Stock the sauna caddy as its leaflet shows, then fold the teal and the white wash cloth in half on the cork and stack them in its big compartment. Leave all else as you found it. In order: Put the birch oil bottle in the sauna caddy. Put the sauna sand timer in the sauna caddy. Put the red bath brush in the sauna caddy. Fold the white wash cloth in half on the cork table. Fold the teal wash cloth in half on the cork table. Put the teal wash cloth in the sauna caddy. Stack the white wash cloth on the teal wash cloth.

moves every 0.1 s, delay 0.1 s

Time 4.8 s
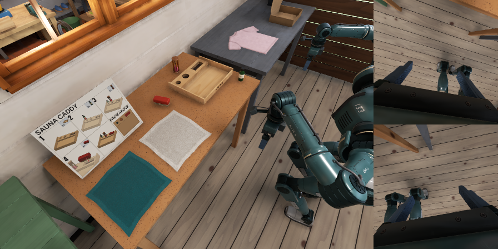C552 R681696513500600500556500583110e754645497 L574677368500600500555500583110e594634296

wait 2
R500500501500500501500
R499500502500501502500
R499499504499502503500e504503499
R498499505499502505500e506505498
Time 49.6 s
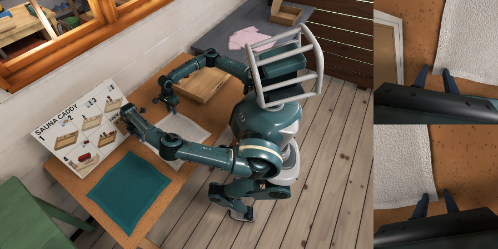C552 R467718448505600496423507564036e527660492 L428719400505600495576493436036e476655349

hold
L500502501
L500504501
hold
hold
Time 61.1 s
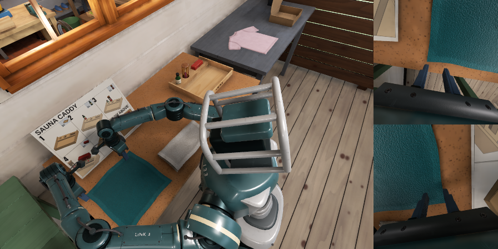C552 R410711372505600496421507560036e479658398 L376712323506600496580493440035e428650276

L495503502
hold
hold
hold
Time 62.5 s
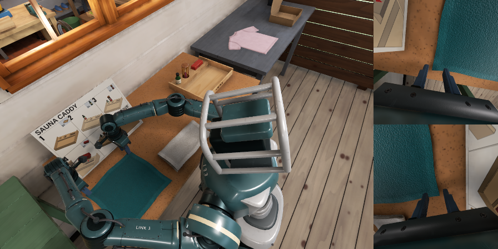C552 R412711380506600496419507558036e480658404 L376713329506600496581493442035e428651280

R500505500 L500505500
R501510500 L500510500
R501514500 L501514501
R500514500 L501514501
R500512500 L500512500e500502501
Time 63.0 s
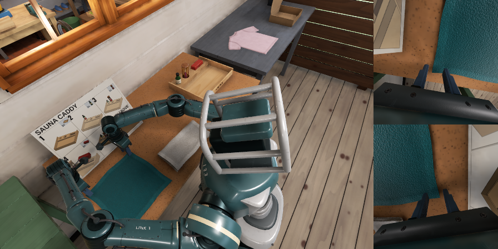C552 R412715379506600496419507558036e480661405 L377717330506600496581493442035e427653280

R500510500500500500493 L500510500500500500493
R501505500 L501505500
R502502499500500500489 L503502498500500500488
R502502499 L502502498
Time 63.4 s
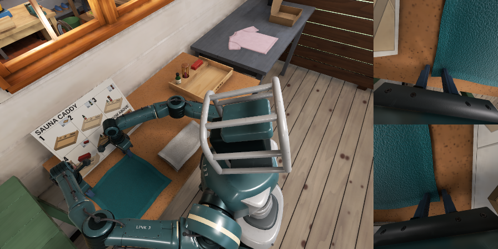C552 R412718379506600496419507558026e481662405 L377720329506600496581493442025e427653279

R502502499501500500490 L502502498500500500490
R503502499 L503502498
R503502499500500500494 L503502498500500500492
R504502498 L503502497500500500494
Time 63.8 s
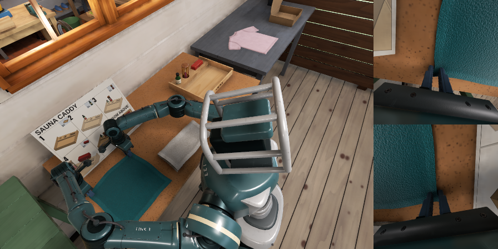C552 R413718379505600496419506558012e481662407 L378720329506600496581493442012e427653278

R505503496500499499495 L503503495
R504503496500499499495 L503503496499500500495
R504504496 L503503496
L502503497
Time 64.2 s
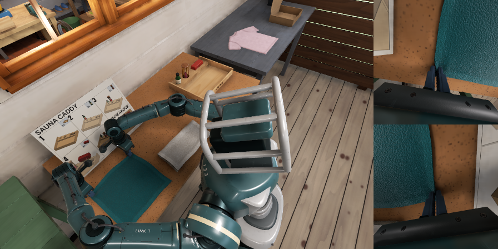C552 R414717378505600496418506558004e482662408 L380720328505600496581494442003e427652276

R502506497
R501505499 L500501498
R501503499500500499490 L500499498
R503499498501500501500e500494503 L502495497501500501500
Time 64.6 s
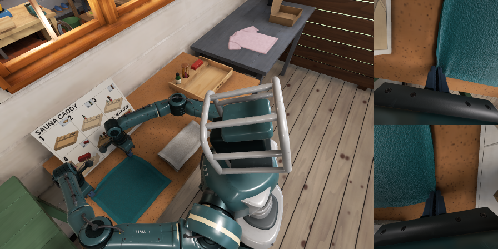C552 R415717378505600496418507557003e482662408 L380720328505600496581494442003e427652275

R505493496502500502500 L504490495502500502500
R508484494503500504500 L507483493503499504500
R509477494504500506500 L509478493504499506500
R508480495504500505500 L508480494504500506500
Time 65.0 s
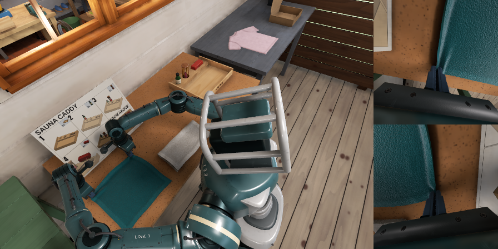C552 R417712376500600500418501558003e484656412 L382714326501600500582499443003e429648266

R506486497503500504500 L506486496
R503494499 L503494498501500501500
R501498500 L501499499500500501500
L499500499
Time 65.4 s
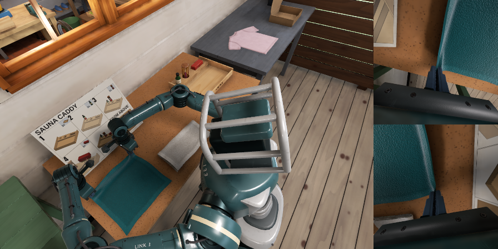C552 R419707374495600503418494558003e485654414 L384709325496600503582505442003e430646262

hold
R501499500 L500499499e501496500
R505495497501500500500 L504495497
R510489493501500501500 L509489493501500501500
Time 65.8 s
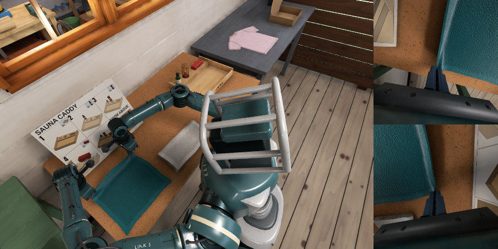C552 R420707374495600503418495558003e485653414 L384709324496600503582505442003e430645261

R518480486502500502500 L517481486502500502500
R526474480502500503500 L524474481502500503500
R532475476503500504500e507480505 L529475477503500504500
R535481474504500504500e506478501 L532482476503500505500
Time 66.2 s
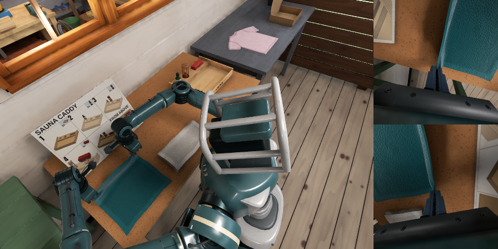C552 R428698367491599506419489557003e488647416 L392700318492599506581510443003e436641247

R536492472504500505500 L534493474504500506500
R537503472504500506500 L535504474504500506500
R536511473504500506500 L534512475504501505500
R534517474504501505500 L532518476504501505500e526519462
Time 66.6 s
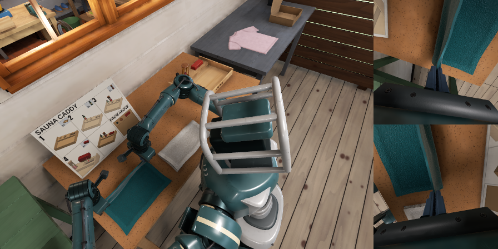C552 R444696355483598512420479556003e488642415 L407698307483598512580521444003e445646229

R531521476504502505500 L529522478504502505500e527521465
R529524478504502504500 L527525481504502504500e526523470
R527526480503502504500 L525527482503502504500
R524527482502502503500 L523527483503502503500
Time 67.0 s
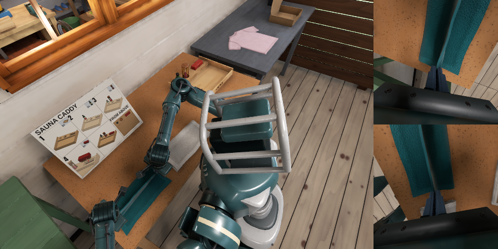C552 R457705345476595518423470557003e484643407 L419707298476595518577530443003e457656215

R519522486502501502500 L518521488502502503500
R513515491501501502521 L512515492501501502521
R506508496 L506508496
R502503499 L501504498
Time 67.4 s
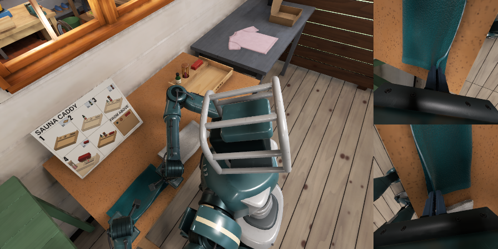C552 R465714340473594521426466558013e481645401 L426716293473594521574534443009e464662210

hold
L500500500
hold
hold
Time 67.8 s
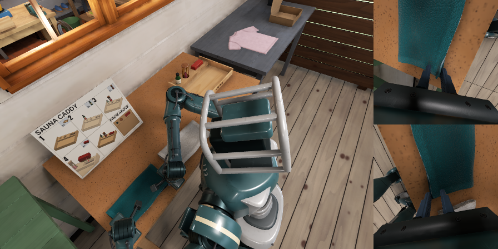C552 R465714339473594521426466558024e481645401 L426716292473594521574534443024e464662210

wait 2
R500492499499500498500 L500493500499501498500
R499485500497500495500 L499486500497500495500
R489484508494500491500 L492484506494499492500
R477488516491500488517 L483487514491500489517
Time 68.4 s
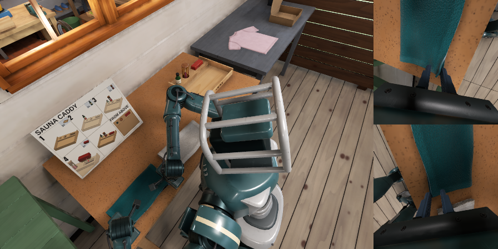C552 R464710340478596518424472558024e483645406 L425712293478596518576529442024e459658213

R467495522490499486500 L473493522489500487500e455467545
R462500526490499486500 L467499526489499486500e455469555
R460503527490499487500 L464501527489498487500
R462503526490499488500 L467502527490499488500
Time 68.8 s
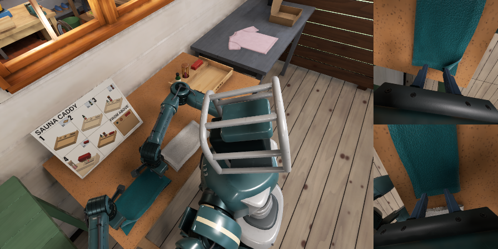C552 R449708350498600503420497561041e486653415 L413710303497600502580504440041e441646235

R472502519493499491500 L475501521493499491500
R482501512496499495500 L484500513496499495500
R492500505498499498500 L493500505498500498500
hold
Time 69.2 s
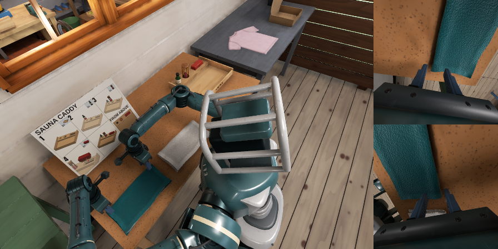C552 R439709357510599493420512559041e485657415 L404710311510599493580488441041e434644249

L499500500
hold
hold
hold
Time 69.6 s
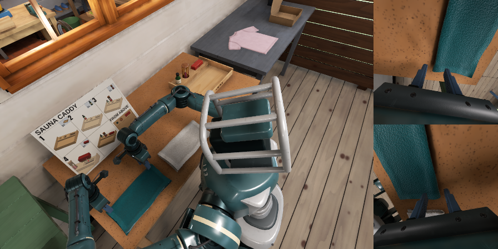C552 R439709357510599493420512559041e485657416 L404711311510599493580488441041e434644249

R501505501e501500502 L501506501
R502511502e501501502 L502512502
R503517503500501500500 L503517503e498504503
R503518503 L503518503
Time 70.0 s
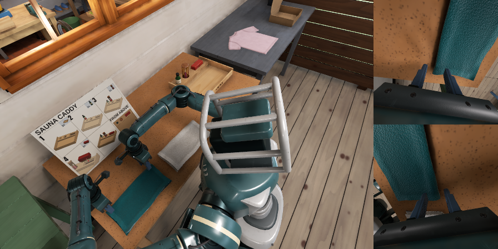C552 R439713358510599493420512559041e486658417 L405715311510599492580488441041e433646250

R502515502 L502514503
R501512500500500500492 L501511501500500500492
R501506499 L501506499
R503502498500500500485 L502503498500500500486
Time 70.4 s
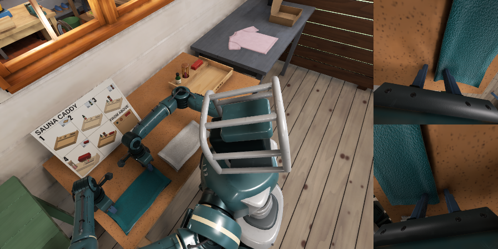C552 R440717358510599493420512559033e486660417 L406719312510599492580488441034e433647250

R502501499 L502503498
R502501499500500500491 L501503498501500500490
R503501498 L502503498
R502502498500500500491 L501503499501500501491
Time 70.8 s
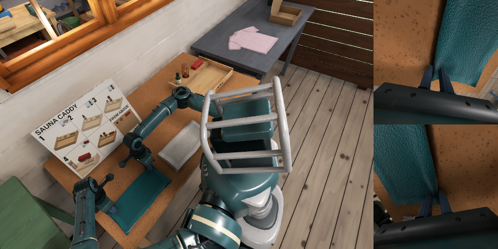C552 R441717357509599492420512559017e486660418 L407719311511599493579487441017e433647249

R503502498 L502503498
R504502497500500499495 L502504498500500501494
R505503497500500499495 L503504497500500500494
R506504497 L504504496
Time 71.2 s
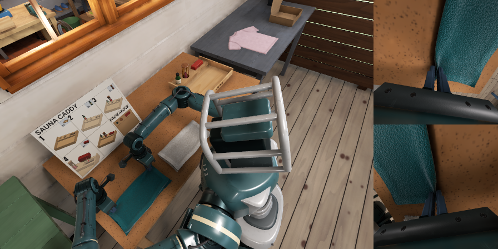C552 R442716357509599492420512559005e486659418 L408719311509599493579489440007e434647248

hold
R502505500501500499500
R500504502 L503504497
R500502502 L503502497
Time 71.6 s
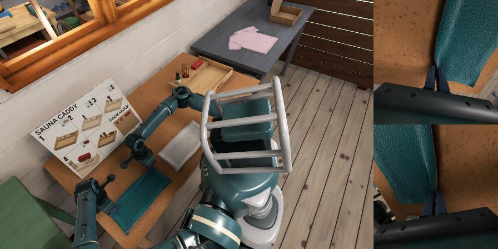C552 R443716355510599492420512559005e486660417 L408718310508599494579489440006e434647247

R501497501502500501500 L504498496500499500490
R503492500503500503500 L506494494501499501500
R506484496504500505500 L508486493503500503500
R509478493504500506500 L510479492504500505500
